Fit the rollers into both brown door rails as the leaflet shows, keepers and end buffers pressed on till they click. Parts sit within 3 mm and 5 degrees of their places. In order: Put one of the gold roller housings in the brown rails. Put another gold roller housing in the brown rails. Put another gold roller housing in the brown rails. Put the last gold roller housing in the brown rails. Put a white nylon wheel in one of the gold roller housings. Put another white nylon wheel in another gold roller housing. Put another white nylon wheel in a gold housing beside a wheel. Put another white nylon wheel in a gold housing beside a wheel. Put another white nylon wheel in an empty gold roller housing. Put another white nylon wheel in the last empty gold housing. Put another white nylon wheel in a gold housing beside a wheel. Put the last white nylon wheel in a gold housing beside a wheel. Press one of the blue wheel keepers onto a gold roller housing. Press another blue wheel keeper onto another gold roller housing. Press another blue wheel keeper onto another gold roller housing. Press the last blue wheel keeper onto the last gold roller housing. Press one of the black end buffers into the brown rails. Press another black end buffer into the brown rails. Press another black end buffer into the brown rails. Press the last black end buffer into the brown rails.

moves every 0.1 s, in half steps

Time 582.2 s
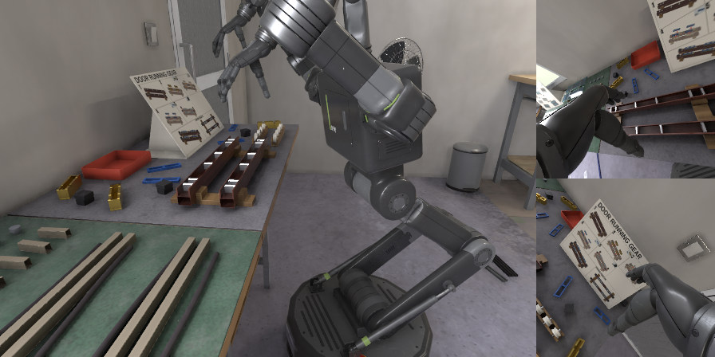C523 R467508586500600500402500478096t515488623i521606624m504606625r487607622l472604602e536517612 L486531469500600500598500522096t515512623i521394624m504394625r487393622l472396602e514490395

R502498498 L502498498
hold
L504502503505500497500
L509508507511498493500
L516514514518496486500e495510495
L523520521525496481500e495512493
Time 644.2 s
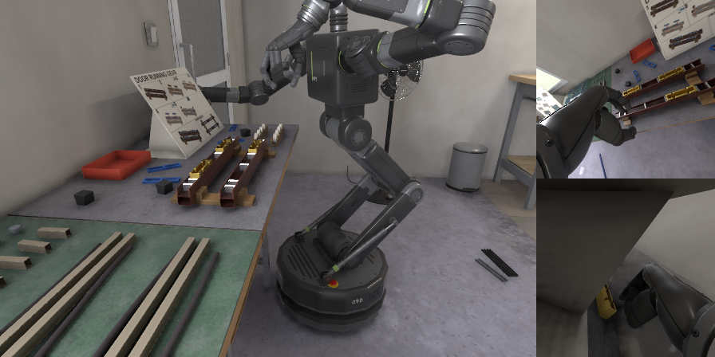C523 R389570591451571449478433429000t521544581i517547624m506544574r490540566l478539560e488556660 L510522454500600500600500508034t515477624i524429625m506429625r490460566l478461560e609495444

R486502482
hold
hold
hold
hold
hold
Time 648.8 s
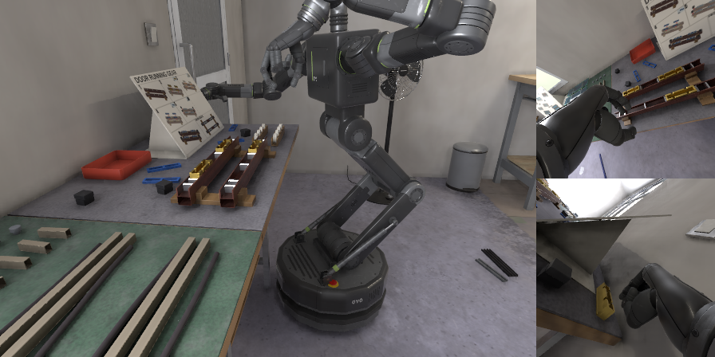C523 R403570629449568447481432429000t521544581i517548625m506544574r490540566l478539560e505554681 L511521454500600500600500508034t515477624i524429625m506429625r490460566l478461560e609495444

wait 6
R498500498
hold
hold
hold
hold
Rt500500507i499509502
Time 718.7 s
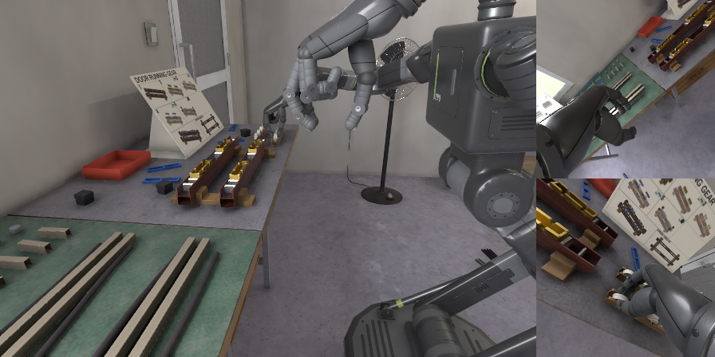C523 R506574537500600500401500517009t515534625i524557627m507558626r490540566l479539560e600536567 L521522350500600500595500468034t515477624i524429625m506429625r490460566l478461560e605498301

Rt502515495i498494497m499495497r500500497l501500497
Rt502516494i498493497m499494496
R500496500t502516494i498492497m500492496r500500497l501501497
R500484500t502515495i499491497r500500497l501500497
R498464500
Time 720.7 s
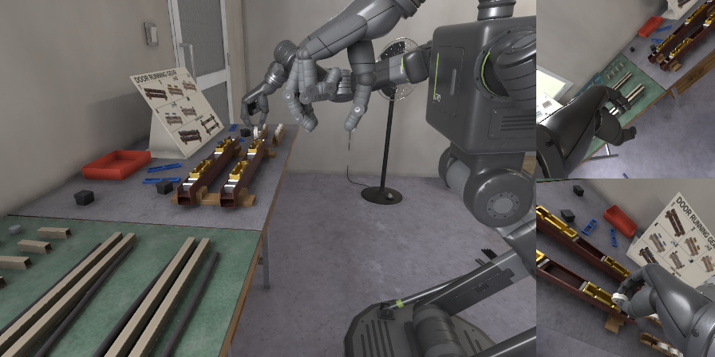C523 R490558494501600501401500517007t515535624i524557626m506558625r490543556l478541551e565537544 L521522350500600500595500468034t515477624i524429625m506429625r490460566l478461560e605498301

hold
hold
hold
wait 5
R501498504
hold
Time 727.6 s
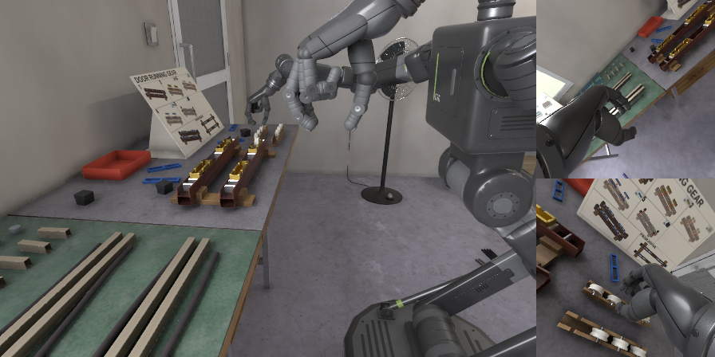C523 R491567552500600500401500517023t515528625i524566625m507566626r490540566l479540559e590534564 L521522350500600500595500468034t515477624i524429625m506429625r490460566l478461560e605498301

R498522500
R500532498
R500528500t500504500i500498501m500496500
R500524500t500506500i500496501m500494500
R500516500i500495500m500494500
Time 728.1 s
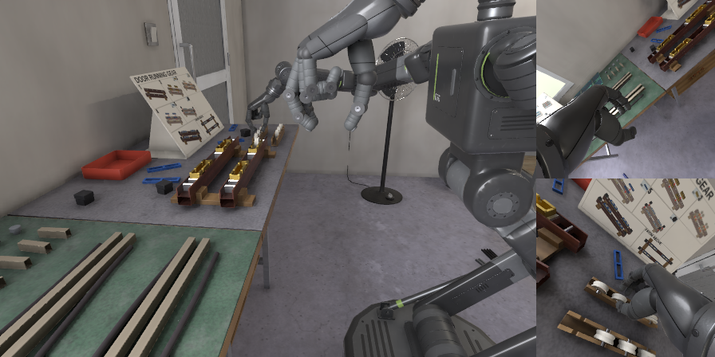C523 R490574552500600500401500517016t515532625i524564626m507562626r490540566l479540559e591536563 L521522350500600500595500468034t515477624i524429625m506429625r490460566l478461560e605498301

R500508500t500505499i500493499m500494499
R500502500t500505500i500493500m500494500
Ri500494500m500494500
Rt500502499i500499499m500499499
Rt500508497i499498498m499497497r500500499l500500499
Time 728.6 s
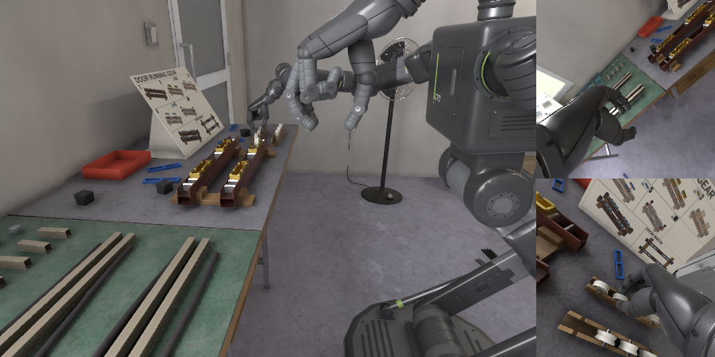C523 R490575552500600500401500517009t515534625i524558626m507558626r490540566l479540559e591537563 L521522350500600500595500468034t515477624i524429625m506429625r490460566l478461560e605498301

Rt501514495i499496498m499495497r500500497l500500497
Rt501515495i499494498m499493497
R500496500i499493498r500500497
R500480500m500492497r500500497l501501498
R500458500l501501498
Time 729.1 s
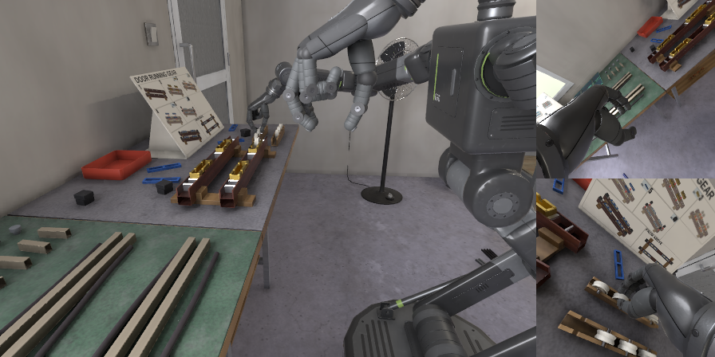C523 R490574552500600500401500517007t515536624i524558625m506558625r490540562l479540556e591536563 L521522350500600500595500468034t515477624i524429625m506429625r490460566l478461560e605498301

R498426498r500500497l501501498
R495404489r500500497l500500498
R486394468e463462491
R475404444r500501497l500500498e448464481
R462430420
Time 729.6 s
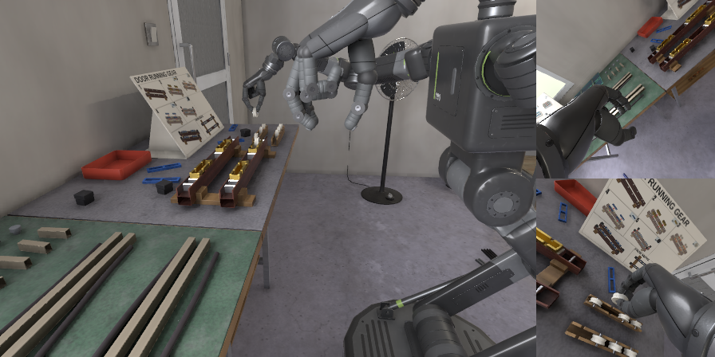C523 R487551545500600500401500517007t515535624i524558625m507557626r490541558l479541553e584529562 L521522350500600500595500468034t515477624i524429625m506429625r490460566l478461560e605498301

R457460403
R452486393r499501499l500501499
R450502392
R450516392
R452518393r500502499
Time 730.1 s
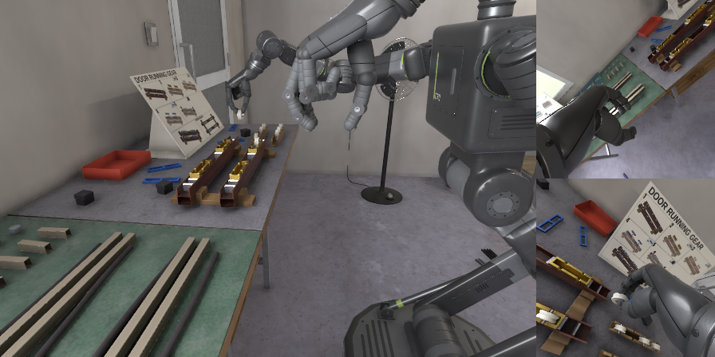C523 R476549521500600500401500517007t515535624i524558625m507557626r490542556l478542552e567529549 L520522350500600500595500468034t515477624i524429625m506429625r490460566l478461560e605498301

R454520395
R455520399e444500434
R463524418e459500446
R474526442
R487526474
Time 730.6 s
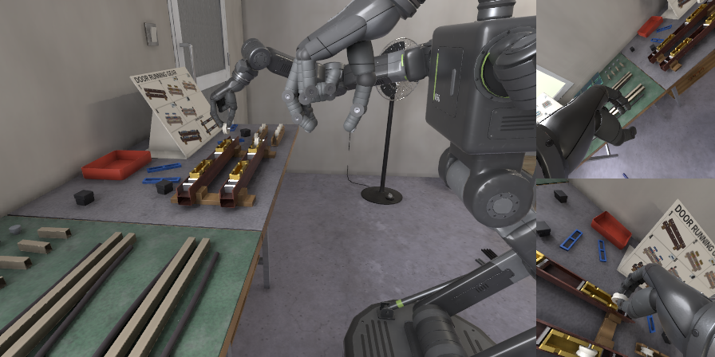C523 R466556498500600500401500517007t515535624i524558625m507557626r490543556l478542551e556530534 L520522350500600501595500468034t515477624i524429625m506429625r490460566l478461560e605498301

R497524492
R502514502
hold
hold
hold
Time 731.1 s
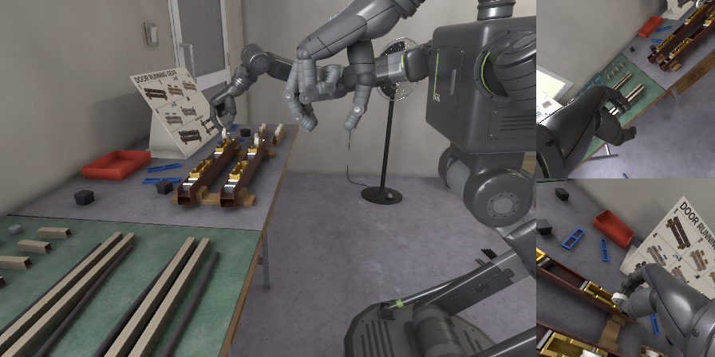C523 R466559498500600500401500517007t515535624i524558625m507557626r490543556l478542551e556532533 L520522350500600500595500468034t515477624i524429625m506429625r490460566l478461560e605498301

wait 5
R504498503
hold
hold
hold
R504504503501494506500
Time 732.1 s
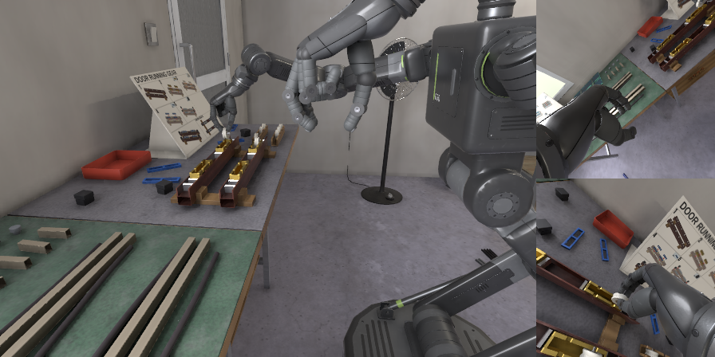C523 R466559498500600500401500516007t515535624i524558625m507557626r490543556l478542551e556532534 L520522350500600500595500468034t515477624i524429625m506429625r490460566l478461560e605498301

R506510503502488512500
R506516503t502513496m499492496
R504518503
R502518502
R500518502
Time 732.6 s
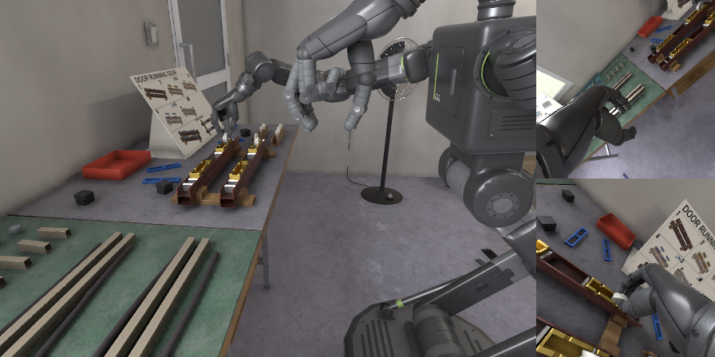C523 R466563498495600501401495511007t516535624i524558625m506557625r490543556l478542551e558535536 L520522350500600501595500468034t515477624i524429625m506429625r490460566l478461560e605498301

R500516502
R502512502
R504510503
R502506502500500502500
R502504502
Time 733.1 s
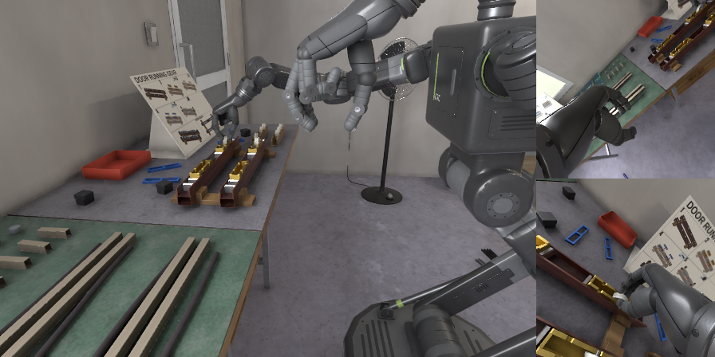C523 R466566498494600501401494511007t516535624i524558625m506557625r490543556l478542551e559537536 L521522350500600501595500468034t515477624i524429625m506429625r490460566l478461560e605498301

hold
hold
Rt501510496i499495498m500495497
Rt500504499i500498499m500498499
Rt500499500i500501500m500501500
Rt500499500i500502500m500501500
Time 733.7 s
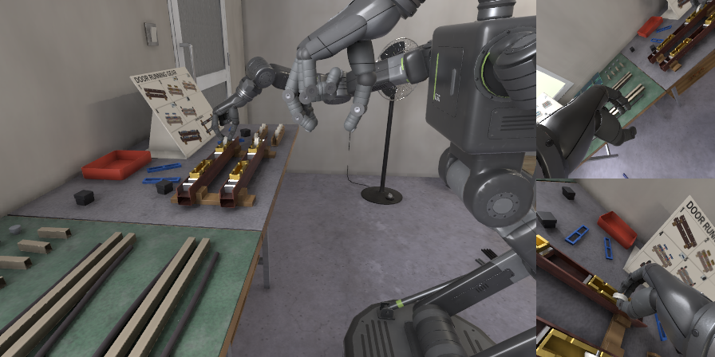C523 R466566498494600501401494511008t516535624i524558625m507558625r490543556l478542551e559537536 L520522350500600500595500468034t515477624i524429625m506429625r490460566l478461560e605498301

R502498502t500498500i500502500m500502500
Rt500498500i500503500m500502500
Rt500495500i500505500m500506500r500499501l500499501
Rt500496500r500499502l500498504
Rr500498506l500499503
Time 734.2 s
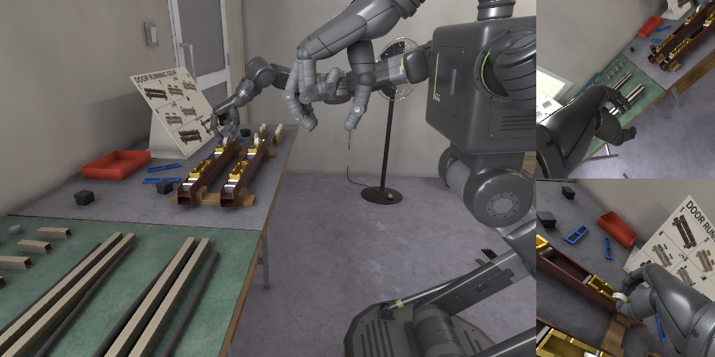C523 R466566498494600501401494511019t516530624i524564625m507563625r490543557l478541553e559537536 L520522350500600501595500468034t515477624i524429625m506429625r490460566l478461560e605498301

Rt499499500r500499504l501498503
R502496502r500498506l501499504
R502480502i499500500r500499505l501499504
R505466509t500499500i499502500m500502500
R519464535500500498500
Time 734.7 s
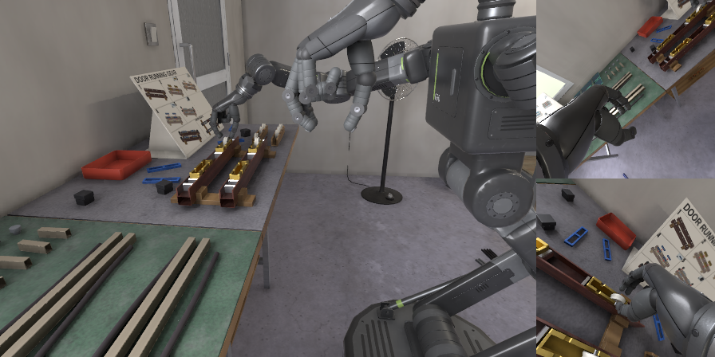C523 R466563499494600501401494511022t515528624i524565625m507565626r490540565l479539558e559536537 L520522350500600500595500468034t515477624i524429625m506429625r490460566l478461560e605498301

R537474566499502496500t500499500r500500501l500500501
R550488592499504496500
R555500600499504496500e561496567
R557508603499504496500e568496566
R555508600499504496500e567494560
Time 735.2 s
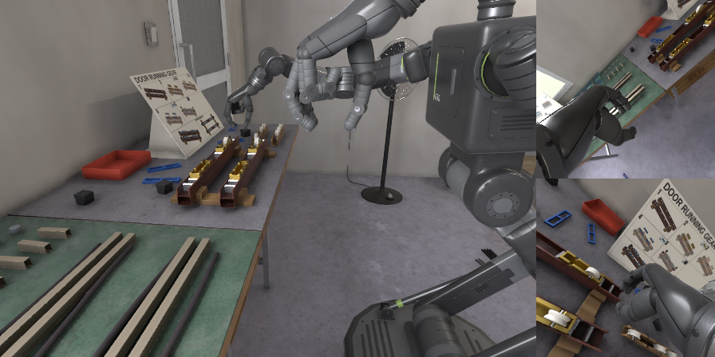C523 R477561519497600500401497514024t515528624i523567625m507567626r490540566l479539559e571534551 L521522350500600500595500468034t515477624i524429625m506429625r490460566l478461560e605498301

R555508598499504496500
R552510594501504496500
R542514576501502496500
R529522552
R514524528
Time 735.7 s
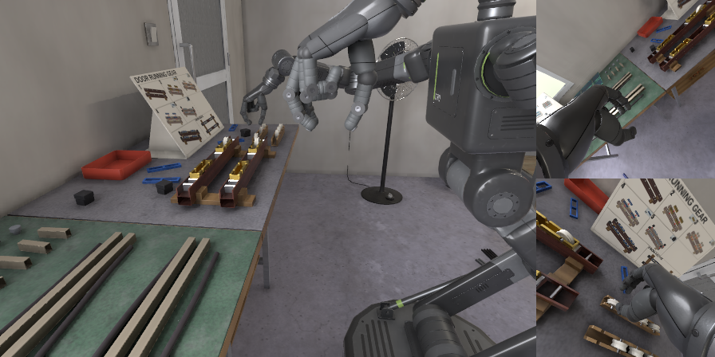C523 R488564539500600500401500516024t515528624i523567625m507567626r490540566l479539559e585534561 L521522350500600500595500468034t515477624i524429625m506429625r490460566l478461560e605498301

R505520511
R500512502
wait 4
R500498500
hold
hold
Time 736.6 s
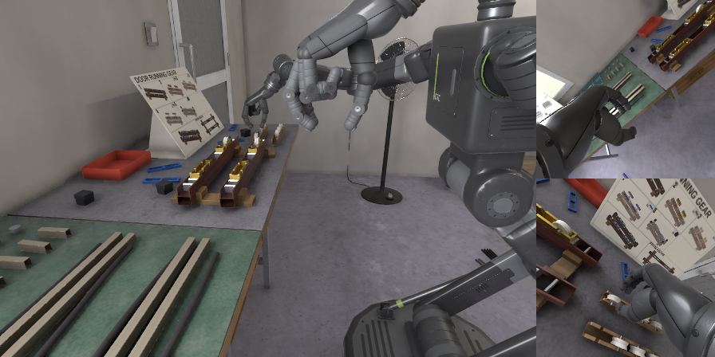C523 R489567540500600500401500516024t515528624i523567625m507567626r490540566l479539559e586535561 L521522350500600500595500468034t515477624i524429625m506429625r490460566l478461560e605498301

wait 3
R500500500
hold
hold
R500498500
hold
hold
R500510500498502500500
R500522500
R500530500
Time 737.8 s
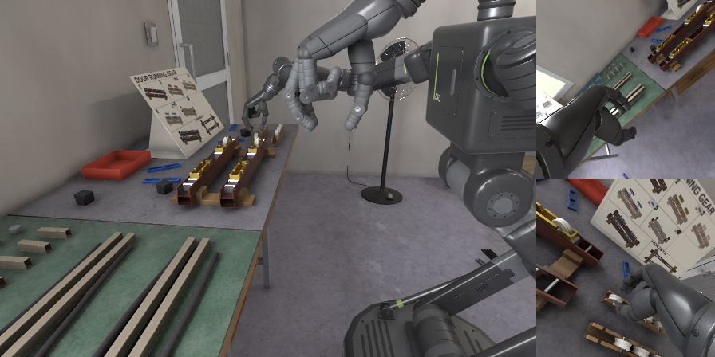C523 R489570540500600500401500517024t515528624i523567625m507567626r490540566l479539559e586536561 L521522350500600500595500468034t515477624i524429625m506429625r490460566l478461560e605498301

R500528500t500503500i500498500m500496500
R500524500t500505500i500496500m500494500
R500516500t500505500i500495500
R500508500t500504500i500495500m500494500
Rt500504500i500495500m500494500
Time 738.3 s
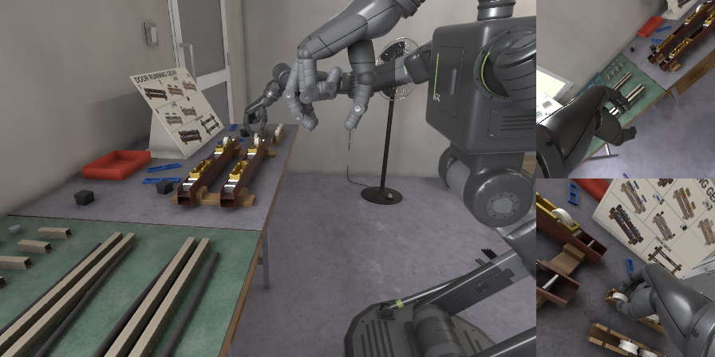C523 R488574540500600500401500517013t515533624i523562625m507561626r490540566l479539559e587538560 L521522350500600500595500468034t515477624i524429625m506429625r490460566l478461560e605498301

Rt500504500i500495500m500494500
Rt499500500i500495500m500499499
Rt500499500i500495500
Rt500506498i500498499m499495498
Rt501513496i499497498m499493498r500500497l500501498
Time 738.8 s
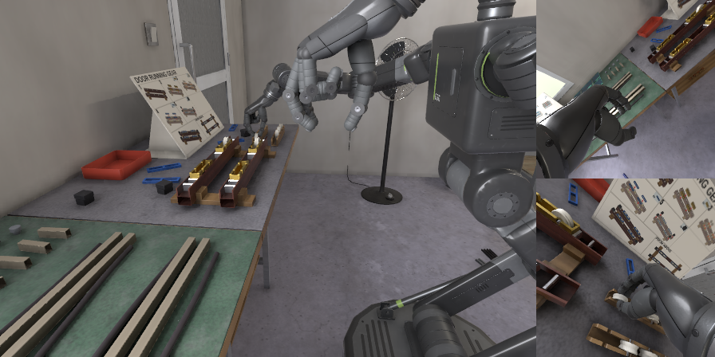C523 R488574540500600500401500517009t515533624i524557626m507557625r490540566l479539559e587538560 L521522350500600500595500468034t515477624i524429625m506429625r490460566l478461560e605498301

R502496500t502517494i499495497m499491497l501500497
R502480500t502516495r500500497l501501497
R502458500i499494498r500500497l501501497
R501428496t502514496r500500497
R501406490l500500498
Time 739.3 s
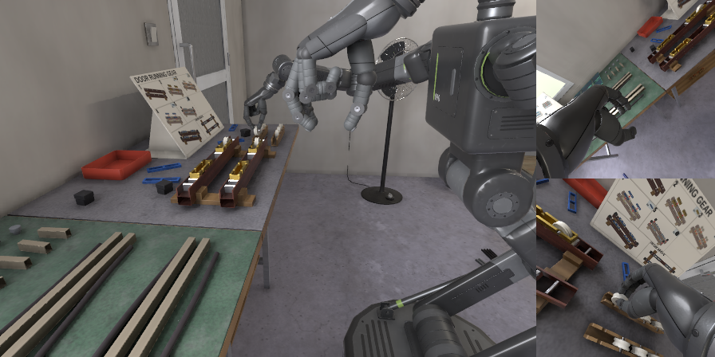C523 R488568540500600499401500517006t516536624i524558625m506557626r490540561l479540555e586535561 L521522350500600500595500468034t515477624i524429625m506429625r490460566l478461560e605498301

R500398468r500500497l500500498e469460494
R500404443
R500428415t500513496r500501497l500501498
R500458397
R500484385
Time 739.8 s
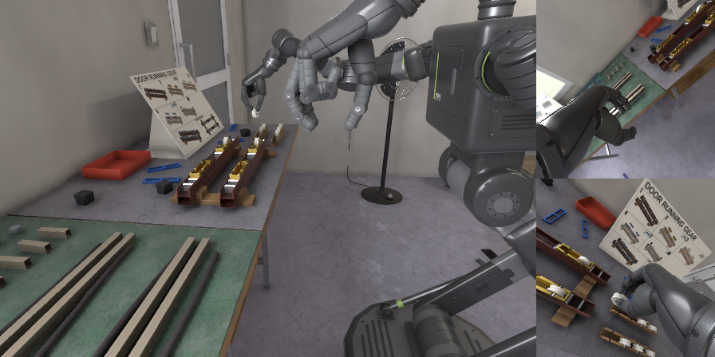C523 R489548522500600500401500517006t516536624i524558625m506557626r490541557l479541552e577529557 L521522350500600500595500468034t515477624i524429625m506429625r490460566l478461560e605498301

R500502383r499501499l500501499
R502514383
R502518385500498500500e450510451
R501520387t499513495r500501499e451508447
R501522391
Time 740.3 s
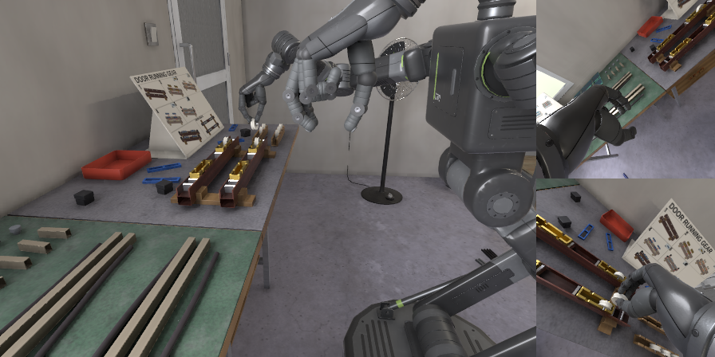C523 R489552493500600500401500516006t516536624i524557625m506557626r490542556l478542551e564532545 L521522350500600500595500468034t515477624i524429625m506429625r490460566l478461560e605498301

R500524413
R500528439
R502528472
R503524492
R502512502
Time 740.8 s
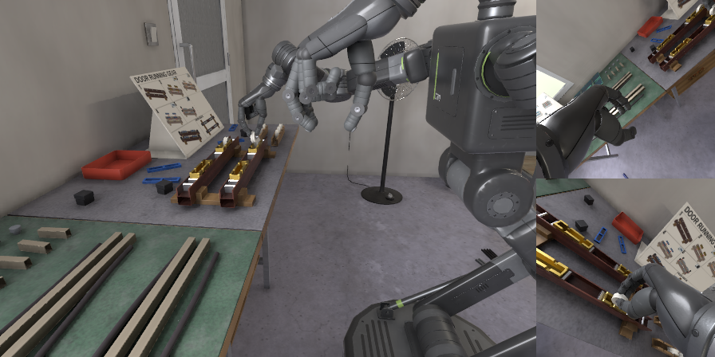C523 R489558482500600500401500516006t515536624i524557625m506557626r490542556l478542551e560536537 L521522350500600500595500468034t515477624i524429625m506429625r490460566l478461560e605498301

hold
hold
hold
hold
hold
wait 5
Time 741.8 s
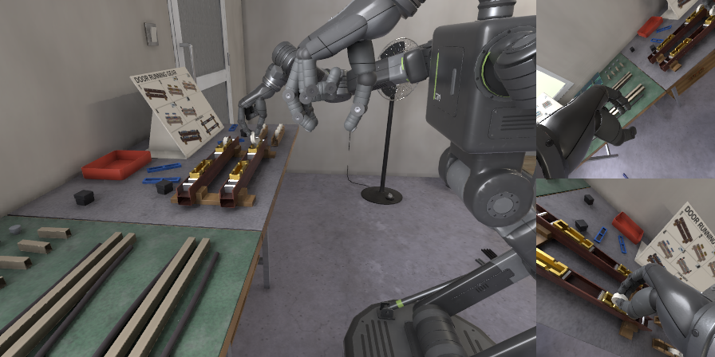C523 R489558482500600500401500516006t515536624i524557625m506557626r490542556l478542551e560536538 L521522350500600501595500468034t515477624i524429625m506429625r490460566l478461560e605498301

R504502503503490510500
R504504503504482519500
R506508503502486516500
R504508503501494508500
R502514500
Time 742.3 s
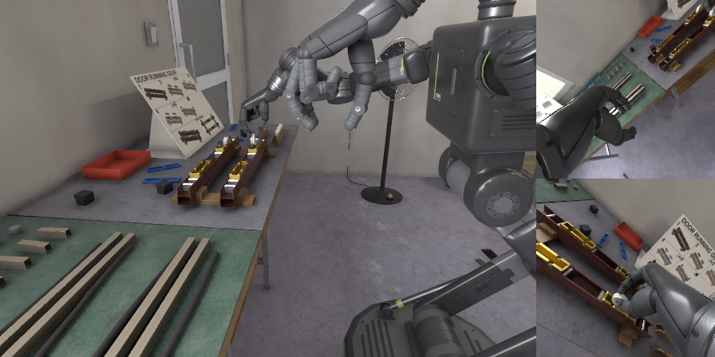C523 R489560482490600501401490508006t515536624i524557625m506557626r490542556l478542551e563538541 L521522350500600500595500468034t515477624i524429625m506429625r490460566l478461560e605498301

R500518500
R500520500
R499518504
R501516504
R502512502
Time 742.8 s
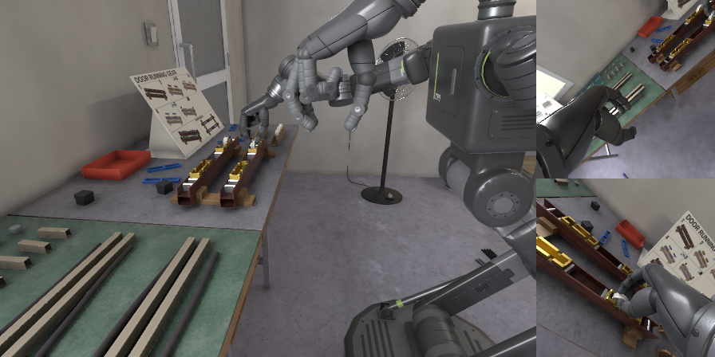C523 R489564482491600501401490508006t515536624i524557625m506557626r490542556l478542551e564540541 L521522350500600501595500468034t515477624i524429625m506429625r490460566l478461560e605498301

R502510500
R502510502
hold
hold
hold
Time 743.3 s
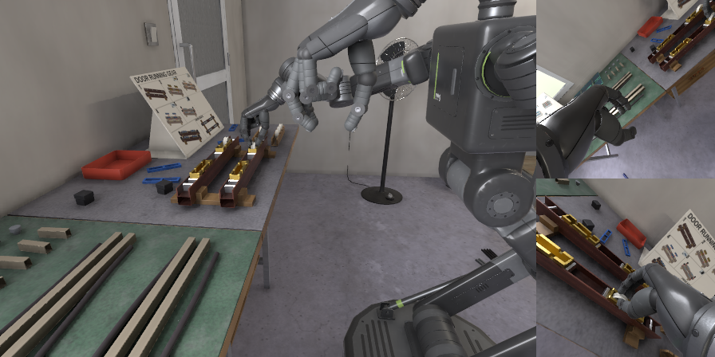C523 R489566482491600501401490508006t515536624i524557625m506557626r490542556l478542551e565541541 L521522350500600501595500468034t515477624i524429625m506429625r490460566l478461560e605498301

Rt499506498i499497499m500495498
Rt500499500i500499500m500499500
Ri500501500m500501500
Rt500499500i500502500m500502500
Rt500499500i500503500m500503500
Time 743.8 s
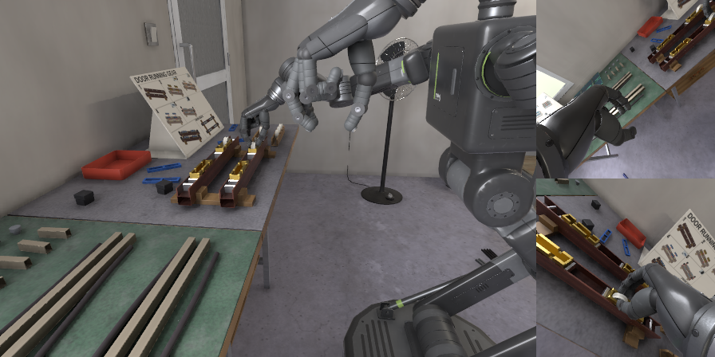C523 R489566482491600501401491508010t515533624i524559625m506559626r490542556l478542551e565541541 L521522350500600500595500468034t515477624i524429625m506429625r490460566l478461560e605498301

Rt500498500i500503500m500503500
Rt500494500i500506500m500507499r500500503l500498502
Rt500495500i500504500m500505499r500499504l500499503
Rt500497500i500503500r500497504l501498506
Rr500499505
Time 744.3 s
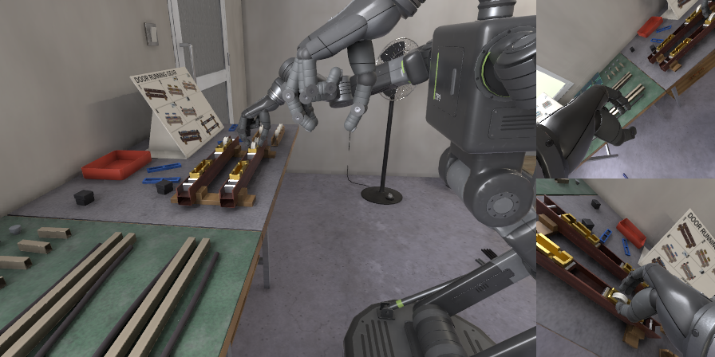C523 R489566482491600501401491508021t515528624i524564625m506565625r490540560l478540556e565541541 L521522350500600501595500468034t515477624i524429625m506429625r490460566l478461560e605498301

R502488502l500500503
R502472502r500500504l500500502
R505462523t500499500i500502500m500501500r500500502l500500502e502476516
R514468556498502498500r500500502e523476537
R524480590499504496500r500500502e548480559
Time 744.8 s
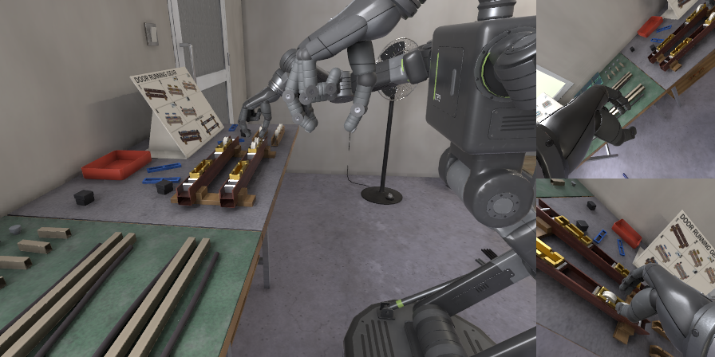C523 R490560489491600501401491509023t515528624i524566625m506566626r490541565l478539559e566538544 L520522350500600501595500468034t515477624i524429625m506429625r490460566l478461560e605498301

R531492609499504496500
R533502614501502496500
R533504615501504496500
R531504613499504496500
R529504613499504496500
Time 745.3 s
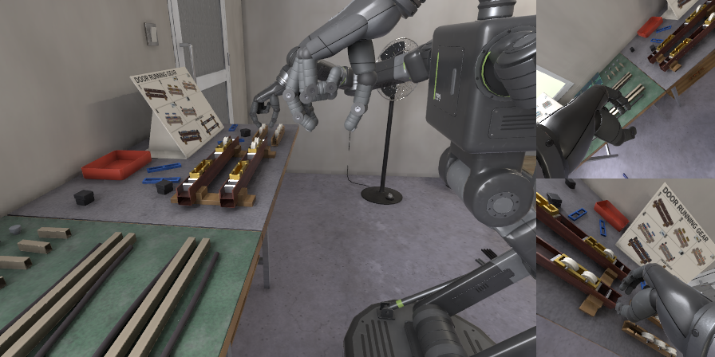C523 R497560513494600501401494512024t515527624i524567625m506566626r490540566l478540559e583535559 L521522350500600501595500468034t515477624i524429625m506429625r490460566l478461560e605498301

R531506615
R531504613501504496500
R531504613499504496500e570470534
R531504613499504496500
R531504611499504496500
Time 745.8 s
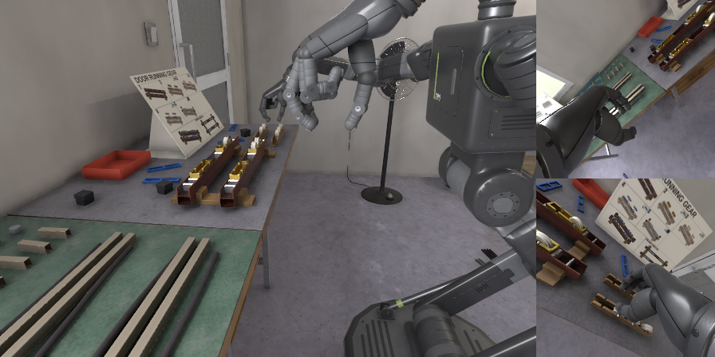C523 R505562544498600500401498515024t515527624i524567625m506566626r490540566l478540559e601529569 L521522350500600501595500468034t515477624i524429625m506429625r490460566l478461560e605498301

R529504611
R525508596500502498500
R518516573500502498500
R510522542500502498500
R505524519
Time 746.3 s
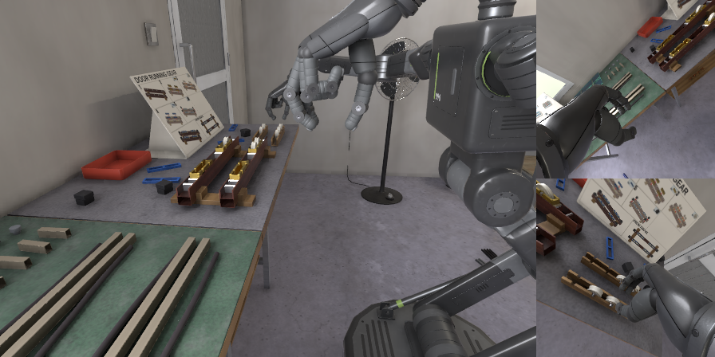C523 R510565562500600500401500516024t515527624i524567625m506566626r490540566l478540559e611525572 L521522350500600500595500468034t515477624i524429625m506429625r490460566l478461560e605498301

R501516504
R500508500
hold
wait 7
R498500498
hold
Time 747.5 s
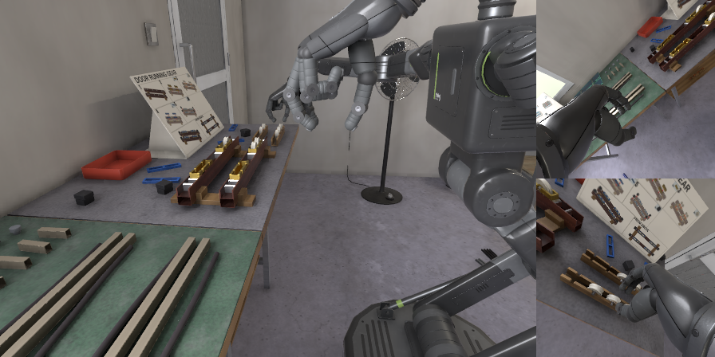C523 R510567562500600500401500517024t515527624i524567625m506566626r490540566l478540559e611526572 L521522350500600500595500468034t515477624i524429625m506429625r490460566l478461560e605498301

hold
hold
R498510498
R496520497
R498530498
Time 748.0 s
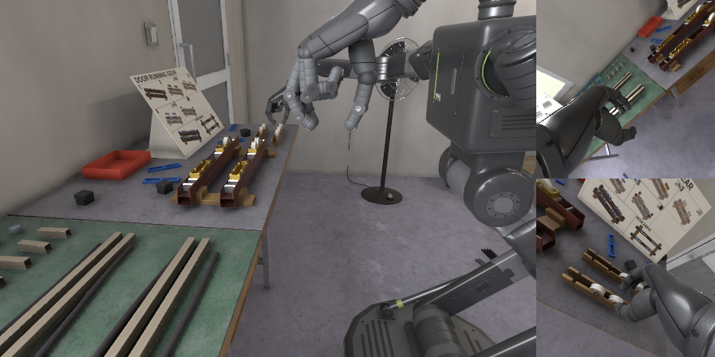C523 R510570562500600500401500517024t515527624i524567625m506566626r490540566l478540559e611526572 L521522350500600500595500468034t515477624i524429625m506429625r490460566l478461560e605498301

R498528500t500503500i500498500m500497500
R500526500t500505500i500496500m500494500
R500518500i500496500
R500510500t500504500i500495500m500494500
Rt500504500i500495500m500494500
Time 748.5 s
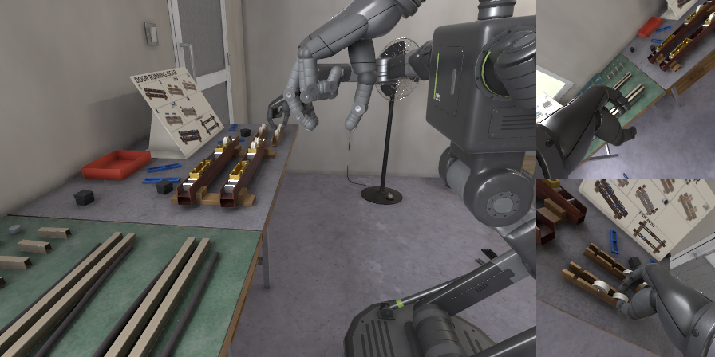C523 R510575562500600500401500517013t515533624i524561625m506559626r490540566l478540559e611528571 L521522350500600500595500468034t515477624i524429625m506429625r490460566l478461560e605498301

Rt500504500i500495500m500494500
Rt500499500i500495500m500499499
Ri500495500
Rt500502500i500499500m500497499
Rt500509498i499499499m499495499r500500499
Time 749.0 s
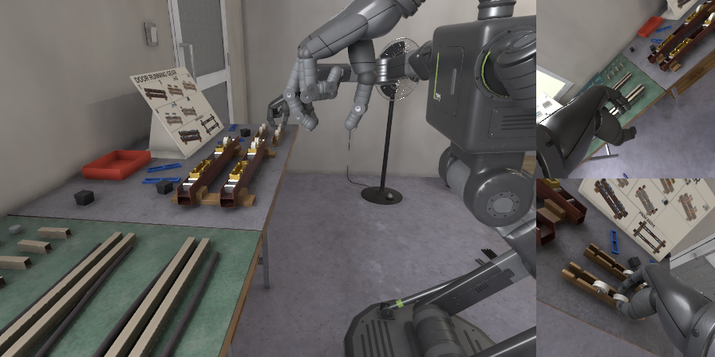C523 R510575562500600500401500517010t515532625i524557626m507557626r490540566l478540559e611528571 L521522350500600500595500468034t515477624i524429625m506429625r490460566l478461560e605498301

R500496500t501514496i499497498m499493498r500500497l501500498
R500482500t501517494i498494497m499492496
R500462500t501515495m500491496r500500497l501500497
R499434494r500500497
R496414483i499493498r500500497l500500498
